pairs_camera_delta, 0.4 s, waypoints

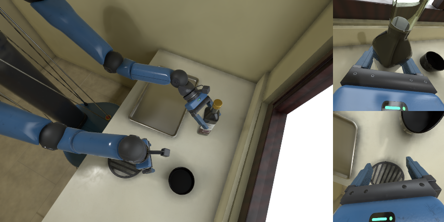R -71 192 702, 14 37 92, 18 90 -39, 94. L 192 38 733, 63 76 15, -70 64 -31, 74. Camera 828, 0 -43 -90

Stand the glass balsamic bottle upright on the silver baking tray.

R: position x=+0 y=+0 z=+0 | L: position x=+1 y=-8 z=-14 rotation rx=+0.0 ry=-0.1 rz=+0.0 grip=-10
